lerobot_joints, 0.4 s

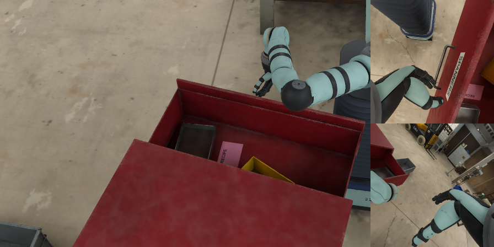R joints 163 47 -84 94 -108 116 -137, 405 20 486, 0 0 -100, 100 0 0, 81, tips 13 -10 103, 18 89 104, 3 90 105. L joints 100 68 -78 124 120 -122 -6, 493 249 158, 50 71 -50, 29 40 87, 31, tips 13 -17 104, 17 -61 105, 3 -61 105. Torso joints 128. Camera 329 1384 1471, 23 -58 -78, -97 -22 -12
{"right_j1.pos": 162.8, "right_j2.pos": 47.2, "right_j3.pos": -83.8, "right_j4.pos": 94.3, "right_j5.pos": -107.5, "right_j6.pos": 115.6, "right_j7.pos": -136.7, "right_grip.pos": 100, "right_thumb_x.pos": 12.6, "right_thumb_y.pos": -10.4, "right_thumb_z.pos": 103.3, "right_index_x.pos": 17.8, "right_index_y.pos": 89.0, "right_index_z.pos": 104.3, "right_middle_x.pos": 3.4, "right_middle_y.pos": 89.6, "right_middle_z.pos": 105.3, "left_j1.pos": 100.2, "left_j2.pos": 67.9, "left_j3.pos": -77.7, "left_j4.pos": 123.6, "left_j5.pos": 119.6, "left_j6.pos": -121.7, "left_j7.pos": -6.2, "left_grip.pos": 38, "left_thumb_x.pos": 12.6, "left_thumb_y.pos": -17.5, "left_thumb_z.pos": 104.3, "left_index_x.pos": 17.5, "left_index_y.pos": -60.9, "left_index_z.pos": 104.9, "left_middle_x.pos": 3.3, "left_middle_y.pos": -60.8, "left_middle_z.pos": 104.8, "t1.pos": 128.1}

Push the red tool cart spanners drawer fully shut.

{"right_j1.pos": 162.8, "right_j2.pos": 47.2, "right_j3.pos": -83.8, "right_j4.pos": 94.3, "right_j5.pos": -107.5, "right_j6.pos": 115.6, "right_j7.pos": -136.7, "right_grip.pos": 100, "right_thumb_x.pos": 12.6, "right_thumb_y.pos": -10.3, "right_thumb_z.pos": 103.3, "right_index_x.pos": 17.8, "right_index_y.pos": 89.0, "right_index_z.pos": 104.3, "right_middle_x.pos": 3.4, "right_middle_y.pos": 89.6, "right_middle_z.pos": 105.3, "left_j1.pos": 98.8, "left_j2.pos": 67.8, "left_j3.pos": -77.6, "left_j4.pos": 123.7, "left_j5.pos": 117.8, "left_j6.pos": -120.8, "left_j7.pos": -6.5, "left_grip.pos": 38, "left_thumb_x.pos": 12.6, "left_thumb_y.pos": -17.0, "left_thumb_z.pos": 103.8, "left_index_x.pos": 17.5, "left_index_y.pos": -60.3, "left_index_z.pos": 105.4, "left_middle_x.pos": 3.9, "left_middle_y.pos": -61.1, "left_middle_z.pos": 104.9, "t1.pos": 128.3}
